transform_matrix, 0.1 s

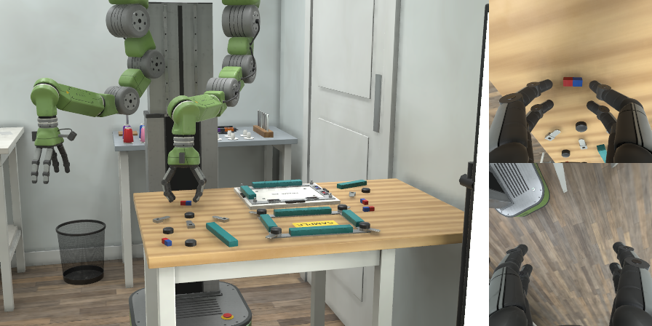R 306 -464 73, 0 1 -100, 92 -38 -1, 126, tips 18 -74 147, 18 74 147, -18 74 147, -18 -74 147. L 515 -76 30, 12 -3 -99, 26 96 0, 56, tips 19 36 147, 18 -36 147, -18 -36 147, -18 36 146. Base. Camera 2313 -312 509, -95 22 -20, 23 97 0
right matrix: 0.384 0.923 -0.003 0.306 0.923 -0.384 0.005 -0.464 0.004 -0.005 -1.000 0.073; gripper: 0.126; thumb: 0.018 -0.074 0.147; index: 0.018 0.074 0.147; middle: -0.018 0.074 0.147; ring: -0.018 -0.074 0.147
left matrix: -0.958 0.263 0.118 0.515 0.261 0.965 -0.030 -0.076 -0.121 0.002 -0.993 0.030; gripper: 0.056; thumb: 0.019 0.036 0.147; index: 0.018 -0.036 0.147; middle: -0.018 -0.036 0.147; ring: -0.018 0.036 0.146
base: 0.000 0.000 0.000

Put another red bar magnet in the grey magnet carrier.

left matrix: -0.958 0.263 0.118 0.516 0.261 0.965 -0.030 -0.075 -0.121 0.002 -0.993 0.027; gripper: 0.054; thumb: 0.019 0.033 0.147; index: 0.018 -0.033 0.147; middle: -0.018 -0.033 0.147; ring: -0.018 0.033 0.146
